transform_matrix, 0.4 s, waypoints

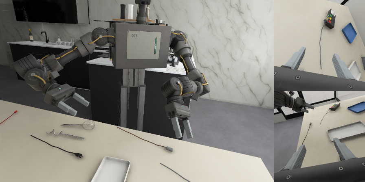R 492 -371 176, 48 77 -43, 85 -52 1, 73. L 664 9 111, 76 -5 -64, 31 -85 43, 71. Base. Camera 1080 -315 476, -89 27 -37, 27 96 5
right matrix: 0.220 0.852 0.475 0.492 0.369 -0.524 0.768 -0.371 0.903 0.006 -0.429 0.176; gripper: 0.073
left matrix: 0.565 0.310 0.765 0.664 0.527 -0.849 -0.045 0.009 0.635 0.428 -0.643 0.111; gripper: 0.071
base: 0.000 0.000 0.000

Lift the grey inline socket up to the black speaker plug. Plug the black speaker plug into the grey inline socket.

right matrix: 0.350 0.760 0.548 0.545 0.413 -0.650 0.638 -0.397 0.841 0.003 -0.541 0.072; gripper: 0.062
left matrix: 0.475 0.593 0.650 0.610 0.413 -0.803 0.430 -0.030 0.777 0.064 -0.626 0.060; gripper: 0.062
